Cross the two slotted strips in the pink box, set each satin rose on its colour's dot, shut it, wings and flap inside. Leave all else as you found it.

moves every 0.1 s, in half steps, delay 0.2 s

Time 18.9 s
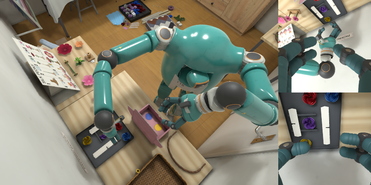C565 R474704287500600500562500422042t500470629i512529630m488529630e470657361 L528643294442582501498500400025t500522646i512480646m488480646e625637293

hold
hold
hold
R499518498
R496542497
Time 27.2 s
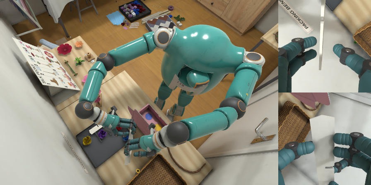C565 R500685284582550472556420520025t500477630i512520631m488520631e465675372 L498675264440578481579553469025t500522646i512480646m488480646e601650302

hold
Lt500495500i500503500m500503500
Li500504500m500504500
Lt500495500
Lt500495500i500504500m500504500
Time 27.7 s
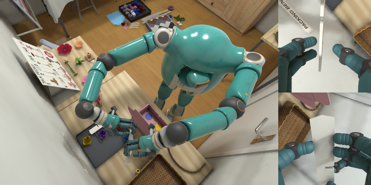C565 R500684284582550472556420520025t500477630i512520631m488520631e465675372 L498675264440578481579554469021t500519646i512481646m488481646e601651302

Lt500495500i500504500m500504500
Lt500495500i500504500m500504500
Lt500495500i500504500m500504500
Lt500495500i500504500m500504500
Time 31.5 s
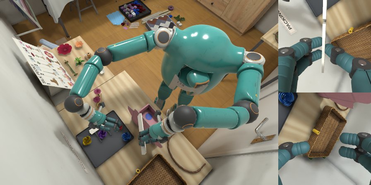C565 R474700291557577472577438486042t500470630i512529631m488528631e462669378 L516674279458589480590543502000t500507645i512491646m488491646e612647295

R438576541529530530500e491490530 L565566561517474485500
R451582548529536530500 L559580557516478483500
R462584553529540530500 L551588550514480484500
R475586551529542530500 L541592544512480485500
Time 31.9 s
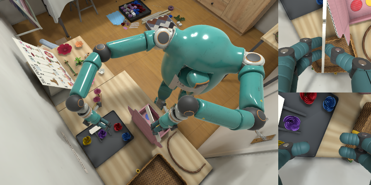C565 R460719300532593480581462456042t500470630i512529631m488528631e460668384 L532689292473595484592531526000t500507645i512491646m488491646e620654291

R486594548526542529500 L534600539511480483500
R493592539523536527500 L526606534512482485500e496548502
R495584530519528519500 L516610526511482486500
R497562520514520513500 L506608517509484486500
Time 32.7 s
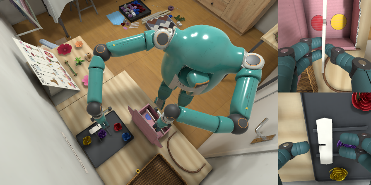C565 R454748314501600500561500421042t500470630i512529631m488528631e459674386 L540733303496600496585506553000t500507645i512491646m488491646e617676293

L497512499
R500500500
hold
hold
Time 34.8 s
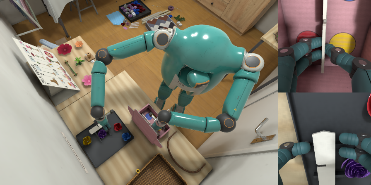C565 R455763314500600499561499421040t500471629i512528631m488528630e461681385 L538758306494600495580508559000t500507645i512490646m488491646e615690297

Ri500495500m500496501 Lt500502500i500498500m500498500
Rt500502501i500495500m500496501 Lt500503500i500497500m500497500
Rt500502501i500495500m500496501 Lt500504500i500496500m500496500
Rt500503501i500495500m500496501 Lt500509500i500494500m500494500
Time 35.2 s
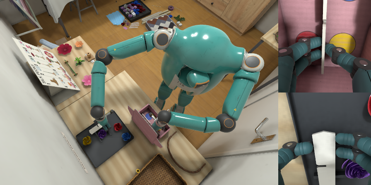C565 R455763314500600500561499421030t500475629i512521631m488523630e461681385 L538759306494600495580508559004t500509645i512488646m488488646e615690297

Rt500498501i500500499m500496501 Lt500507500i500496500m500496500
Rt500500499i500499499m500500501
Rt500502499i500497498m500499499 Lt500502500
Rt500503499
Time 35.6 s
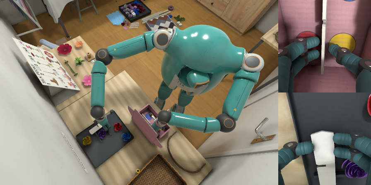C565 R455763314500600499561499421028t500475629i512520630m488520630e461681385 L538759306494600495580508559016t500517645i512483646m488484646e615690297

Rt500504499i500496499m500498499 L500494500
R501502502m500498500 L500486500
R500500500 L499476498
L498466501t500505500i500496500m500495500
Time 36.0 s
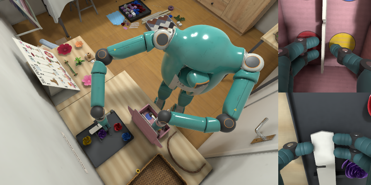C565 R455763314500600500561499421027t500476629i512519630m488520630e461681385 L538757306494600495580508559017t500517645i512483646m488484646e616689297

R500496500 L498456501
R500490500 L500448500t500504500
R500480500 L500448500
R500470500t500504499i500495499m500497500 L500456500
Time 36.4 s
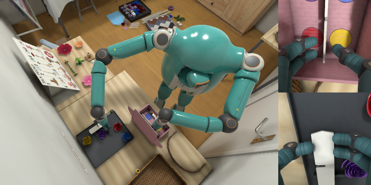C565 R455762314501600500561499421026t500476629i512519630m488519630e461680385 L538748306494600495580508559025t500522645i512480646m488479646e616685295

R500462500 L500474500
R500458500t500506498i500494498m500496499 L500488500
R500466500 L500496500
R500476500
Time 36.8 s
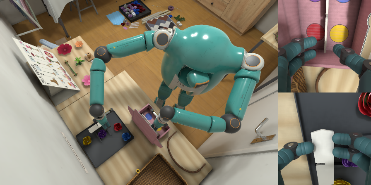C565 R455754314500600500561500421025t500476629i512519631m488519631e460676387 L538741306494600495580508559026t500522645i512479646m488479646e616682294

hold
hold
hold
R500500500
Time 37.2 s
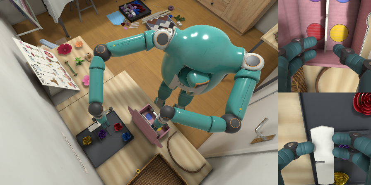C565 R455750314501600500561499421025t500476630i512519631m488519631e459675387 L538741306494600495580508559026t500522645i512479646m488479646e616681294

R500498500 L500498500
R504484500500494496500 L499484503498504505500
R509468500498486488500 L497466506496510513500
R521442501496478479500 L495440507491516522500e533470481
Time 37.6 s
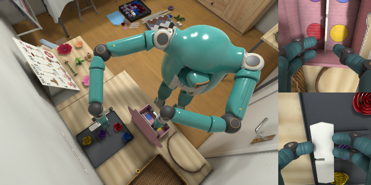C565 R455749314502600500562499422025t500476630i512519631m488519631e459674387 L538740307493600495581509558026t500522645i512479646m488479646e616681294

R532422501495472473500 L492416506488520529500
R543410500495470469500 L488400502487520531500
R552408500495468469500 L483396498489520531500
R556406500493470470500 L478392491488520529500
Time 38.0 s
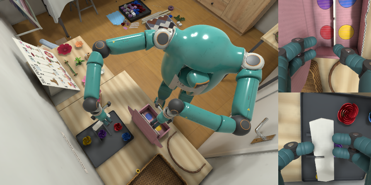C565 R463733315521598499575483436025t500476630i512519631m488519631e458669389 L536722308471595489584530545026t500522645i512479646m488479646e624674290

R561408500492472472500e499474498 L474392489490520528500
R565410500491474473500e501476497 L470394486490518525500
R565410500489474474500e501482497 L467396483490516523500
R564410501488476472500e501484497 L460398483487516523500
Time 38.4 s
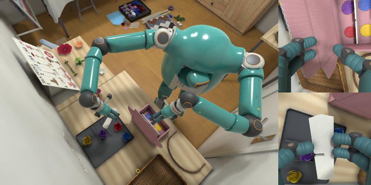C565 R477713315541591500581463455025t500476630i512519631m488519631e458664389 L530698306451586487581551530026t500522645i512479646m488479646e628665288

R562414502488478472500 L453408479487518523500
R559410501486478473500 L443420477486520525500
R555414501487478475500 L434440478485520528500
R545430499490482480500 L434470480488518524500
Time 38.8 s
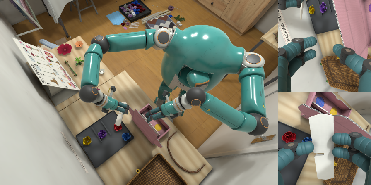C565 R491692315558581500579444475025t500476630i512519631m488519631e459661388 L519677301434574487573567513026t500522645i512479646m488479646e626659288

R531446500492486484500 L441494486490514519500
R518470500496492488500 L460508492493508513500
R507488501 L478510496
hold
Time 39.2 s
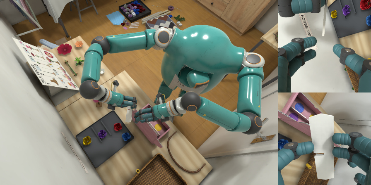C565 R499680316567574502573433487025t500476630i512519631m488519631e459660385 L506674298423563490564577500026t500522645i512479646m488479646e621662290

R500500500500500500500
L500500500
hold
hold
hold
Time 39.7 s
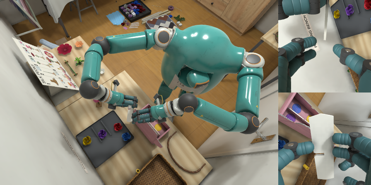C565 R499680316568573502573433487025t500476630i512519631m488519631e459660385 L505674298423563490563578500026t500522645i512479646m488479646e620662290

L497504506
L492506515
L484512522500502500500
L481516524e483498506
L479518515
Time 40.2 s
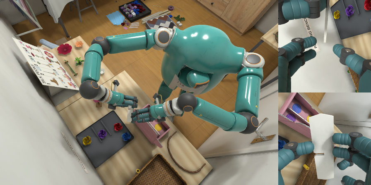C565 R499680316568574502573433487025t500476630i512519631m488519631e459660385 L504675300423563490563578500026t500522645i512479646m488479646e618663291

L479516507
L485514501
L490508498
Rt500506498i500493497m500495498 L495504498
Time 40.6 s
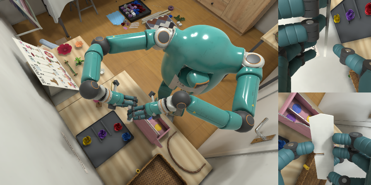C565 R499680316568574502573433487025t500476630i512519631m488519631e459661385 L499679303423563490563578499026t500522645i512479646m488479646e615663292

hold
hold
Lt500496500i500504500m500503500
Lt500495500m500504500
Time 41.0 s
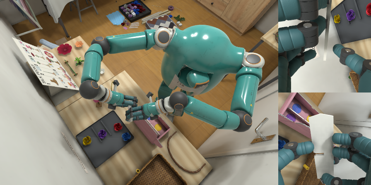C565 R499680316568574502573433487025t500476630i512518631m488518631e459660385 L498680303423563490563578499026t500522645i512479646m488479646e614664292

Lt500495500i500504500
Lt500495500i500505500m500504500
Lt500495500m500504500
Lt500495500i500504500m500504500
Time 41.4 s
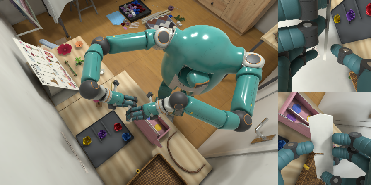C565 R499680316568574502573433487025t500476630i512518631m488518631e459660385 L498680303423563490563578499018t500517645i512483646m488482646e614664292

Lt500495500i500505500m500504500
Lt500495500m500504500
Lt500495500i500505500m500504500
Lt500501500i500505500m500504500
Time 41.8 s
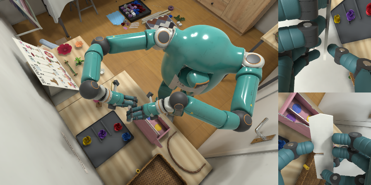C565 R499680316568574502573433487025t500476630i512518631m488518631e459660385 L498680303423563490563578499007t500512645i512488646m488486646e614664292

Lt500501500i500505500m500504500
Li500500499m500504501
Li500499500m500504501
Lm500505500
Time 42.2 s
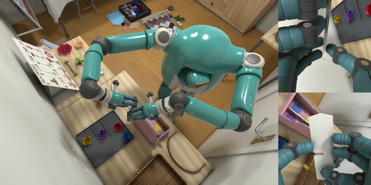C565 R499680316568574502573433487025t500475630i512518631m488518630e459660385 L498680303423563490563578499003t500511646i512492647m488491646e614664292

Lt500494498i500505499m500504498
Lt500488495i500510497m500507496
Lt500484492i500513495m500510494
Li500511495
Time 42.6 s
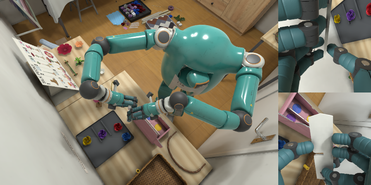C565 R499680316568573502573433487025t500475630i512518631m488518630e459661385 L498680303423563490563578499001t500511646i512493646m488493647e614664292

Lt500485493i500511495m500511495
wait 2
Rt500504498i500497498m500498499
Rt500499500i500499500m500499500
Rt500498500i500502500m500502500
Rt500497500i500503500m500503500
Rt500496500i500505500m500505500
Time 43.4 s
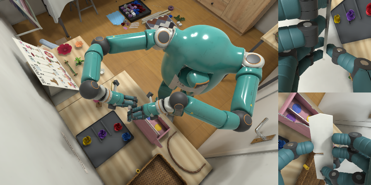C565 R499680316568574502573433487026t500475630i512518631m488518630e459660385 L498680303423563490563578499000t500509645i512494646m488493646e614664292

Rt500493500i500510500m500510500
Rt500496500
Rt500498499
R496496500
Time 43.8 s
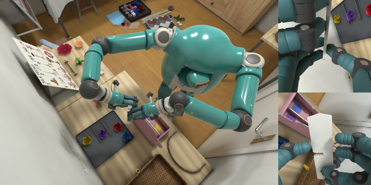C565 R499680316568574502573433487040t500469630i512526631m488526631e459660385 L498680303423563490563578499000t500509645i512494646m488493646e614664292

R491490500
R478480505t500501500
R463470512501502502500
R449474524503510505500e496474527 L504498503499500498500
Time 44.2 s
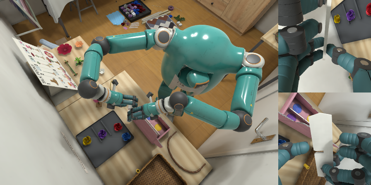C565 R496678316568573502573433487042t500469629i512529631m488529631e459660385 L498680303423563490563578499000t500509645i512494646m488493646e614664292

R440492540506518508500e493472551 L512496505498502496500
R440518540513530511500 L529496512494508492500
R449548524518544518500 L552502523487514484500
R465576502520552521500 L570522527482520473500
